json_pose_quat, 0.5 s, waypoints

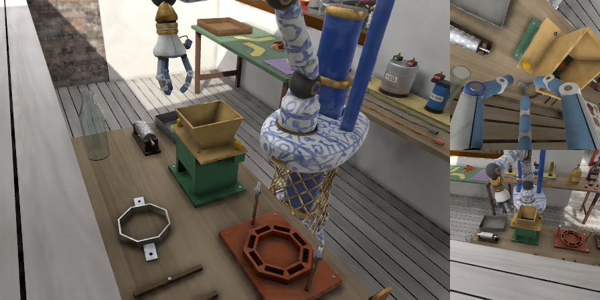R 488 -209 277, 7 21 -98, 34 92 22, 38, tips 0 -30 147, 22 13 147, -22 13 147. Camera 1100 464 663, -66 -51 -55, -64 77 6
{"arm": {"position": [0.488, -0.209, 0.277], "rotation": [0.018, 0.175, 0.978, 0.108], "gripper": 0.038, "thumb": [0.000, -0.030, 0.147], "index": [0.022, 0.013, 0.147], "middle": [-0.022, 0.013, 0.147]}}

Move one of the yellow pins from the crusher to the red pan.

{"arm": {"position": [0.487, -0.204, 0.259], "gripper": 0.028, "thumb": [0.000, -0.027, 0.146], "index": [0.020, 0.012, 0.147], "middle": [-0.020, 0.012, 0.147]}}
